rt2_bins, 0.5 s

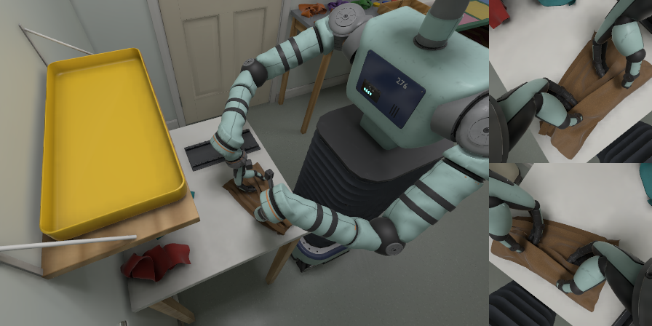R 443 -21 33, -79 27 -56, 59 5 -81, 30, tips 13 18 104, 18 61 105, 3 61 105. L 441 71 29, -66 -28 -69, -73 6 68, 18, tips 12 -25 104, 18 -54 105, 3 -56 105. Base. Camera 673 336 709, -26 -53 -80, -91 40 3

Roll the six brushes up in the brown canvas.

0 136 128 128 128 128 128 155 128 128 128 128 128 128 128 128 128 134 128 130 128 128 128 198 128 129 128 128 127 128 128 128 128 128 128 128
